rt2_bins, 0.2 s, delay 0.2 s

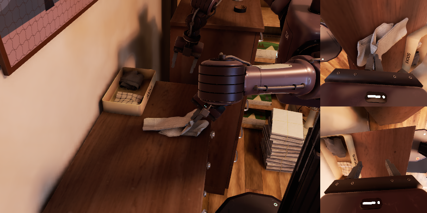R 477 -157 141, 21 0 -98, -98 0 -21, 70. L 392 61 56, 43 -23 -87, 82 -31 49, 4. Base. Camera 332 947 766, 17 -78 -60, -98 -21 0

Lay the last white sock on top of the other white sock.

0 128 128 128 128 128 128 93 127 127 127 129 127 128 209 128 128 128
